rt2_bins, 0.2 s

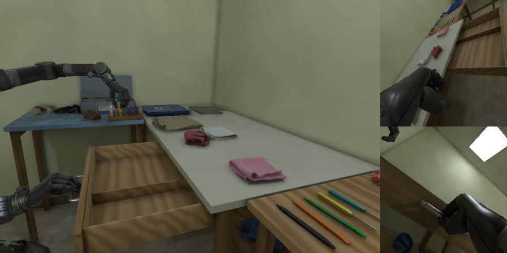R 412 -170 719, 94 -1 -34, 34 0 94, 0, tips 16 45 122, 21 53 126, 5 47 123, -12 47 121, -27 59 109. L 602 267 927, 5 -7 -100, -63 77 -9, 25, tips 15 -27 124, 21 -67 125, 4 -67 125, -12 -67 122, -28 -69 109. Base. Camera 498 -939 1139, 39 88 -26, 92 -39 4

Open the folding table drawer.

0 124 128 128 128 128 128 255 128 128 128 128 128 128 128 128 128 128 128 128 128 128 128 128 128 128 128 128 128 188 128 128 128 128 128 128 128 128 128 128 128 128 128 128 128 128 128 128
